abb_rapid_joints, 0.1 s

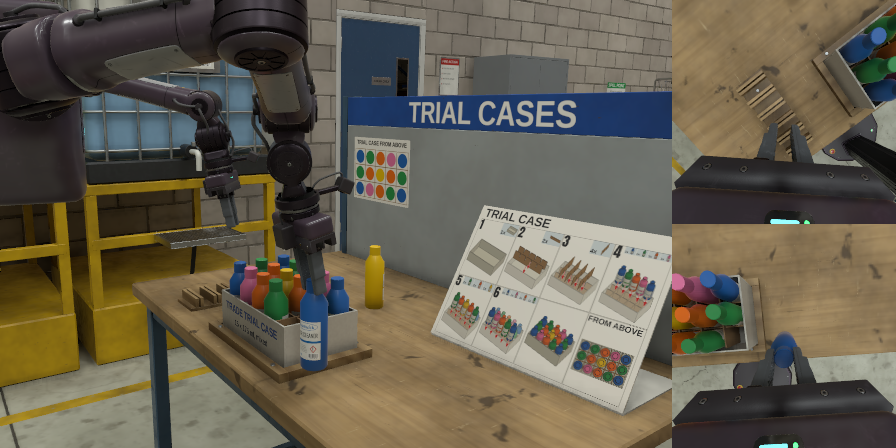R joints 105 48 -117 117 -65 -9 -31, 458 -182 1011, 21 4 -98, 14 -99 -1, 25. L joints 111 71 -123 103 -63 4 -93, 487 356 1018, 17 -12 -98, -57 -82 0, 18. Torso joints 836. Base. Camera 73 -1027 1290, 44 88 -19, 89 -45 1
T_ROB_R: MoveAbsJ [104.9,47.9,-117.3,117.0,-64.6,-8.6,-31.5], vmax, fine, tool0;
T_ROB_R: g_MoveTo 25.1;
T_ROB_L: MoveAbsJ [110.9,70.9,-123.1,102.8,-63.5,4.2,-93.3], vmax, fine, tool0;
T_ROB_L: g_MoveTo 18.0;
Set_torso [835.7];
Set_base [0.0,0.0,0.0];

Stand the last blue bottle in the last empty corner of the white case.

T_ROB_R: MoveAbsJ [108.9,41.5,-114.1,117.2,-68.4,-3.6,-24.2], vmax, fine, tool0;
T_ROB_R: g_MoveTo 20.2;
T_ROB_L: MoveAbsJ [111.0,70.9,-123.1,102.8,-63.6,4.2,-93.3], vmax, fine, tool0;
Set_torso [834.7];
Set_base [-0.2,0.0,0.0];
